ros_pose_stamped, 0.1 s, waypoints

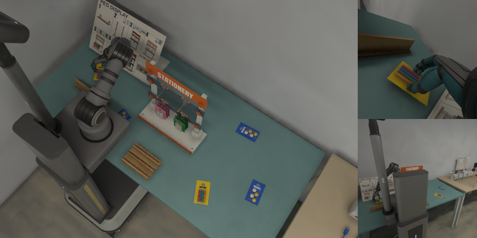R 354 268 801, -15 -9 -98, -50 86 0, 35, tips 13 16 104, 20 63 105, 6 63 105. Base. Camera -296 -645 2453, 37 23 -90, 59 -80 4
pose: {position: {x: 0.3544, y: 0.2679, z: 0.8011}, orientation: {x: 0.260, y: -0.961, z: 0.023, w: 0.086}}
gripper: {position: 0.0349}
thumb: {thumb_x: 0.0125, thumb_y: 0.0156, thumb_z: 0.1043}
index: {index_x: 0.0205, index_y: 0.0630, index_z: 0.1052}
middle: {middle_x: 0.0057, middle_y: 0.0632, middle_z: 0.1049}
base: {forward: 0.0000, left: 0.0000, turn_left: 0.000}

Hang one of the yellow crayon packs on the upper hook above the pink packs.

pose: {position: {x: 0.3534, y: 0.2677, z: 0.8403}, orientation: {x: 0.261, y: -0.961, z: 0.023, w: 0.086}}
gripper: {position: 0.0206}
thumb: {thumb_x: 0.0139, thumb_y: 0.0279, thumb_z: 0.1022}
index: {index_x: 0.0199, index_y: 0.0569, index_z: 0.1043}
middle: {middle_x: 0.0054, middle_y: 0.0568, middle_z: 0.1031}
base: {forward: -0.0001, left: 0.0000, turn_left: 0.000}
